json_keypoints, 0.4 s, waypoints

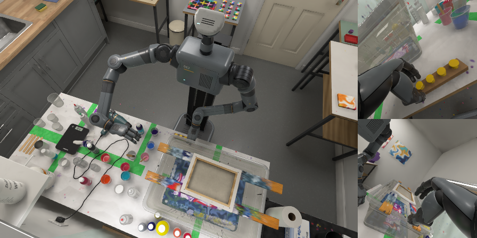R 539 -203 365, 0 63 -77, 1 77 63, 55, tips 17 11 124, 27 82 125, 6 83 125, -16 82 121. L 293 58 40, -1 0 -100, -99 -14 1, 38, tips 17 -20 124, 26 -74 125, 6 -74 125, -13 -40 67. Base. Camera 804 178 1365, -42 -18 -89, -41 91 1
{"right": {"points": [538.5, -278.8, 458.3, 538.6, -231.8, 341.8, 539.3, -173.9, 389.0], "thumb": [16.6, 11.1, 123.7], "index": [26.7, 82.0, 125.1], "middle": [5.6, 82.6, 124.9], "ring": [-15.7, 82.0, 121.1]}, "left": {"points": [293.3, 57.8, 159.6, 264.0, 53.9, 39.8, 321.3, 62.1, 39.5], "thumb": [16.8, -19.5, 123.7], "index": [26.0, -73.8, 124.9], "middle": [5.6, -74.0, 124.5], "ring": [-13.1, -40.2, 66.7]}, "base": [0.0, 0.0, 0.000]}

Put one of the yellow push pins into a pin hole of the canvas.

{"right": {"points": [538.4, -278.8, 458.4, 538.6, -231.8, 341.8, 539.2, -174.0, 389.1], "thumb": [16.5, 10.6, 123.6], "index": [26.4, 81.9, 125.0], "middle": [5.6, 82.8, 124.8]}, "left": {"points": [293.3, 58.4, 155.3, 266.9, 54.8, 35.4, 318.5, 62.2, 35.1], "thumb": [16.8, -24.5, 123.7], "index": [25.0, -67.8, 124.9], "middle": [5.6, -69.0, 124.5], "ring": [-13.1, -39.9, 67.0]}}
